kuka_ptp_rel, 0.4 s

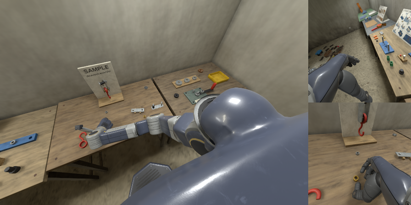R joints -12 39 -65 61 -11 -79 135, 544 72 840, 39 31 -86, 62 -78 0, 16, tips 17 25 107, 17 69 108, 7 43 74, -10 40 66, -21 39 60. L joints 99 103 -65 120 69 -107 107, 341 480 1214, 25 8 -97, -3 -100 -9, 96, tips 15 12 123, 21 -106 124, 4 -106 125, -13 -107 122, -28 -104 102. Torso joints 654. Base. Head -36 53. Camera 92 -42 1508, 49 -36 -80, -59 -81 0

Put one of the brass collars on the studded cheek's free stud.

R: PTP_REL {A1 -2.95, A2 1.09, A3 1.02, A4 -6.63, A5 0.40, A6 4.08, A7 1.73}
R: GRIP(16.0)
L: PTP_REL {A1 0.05, A2 0.02, A3 0.08, A4 0.08, A5 0.06, A6 -0.04, A7 0.03}
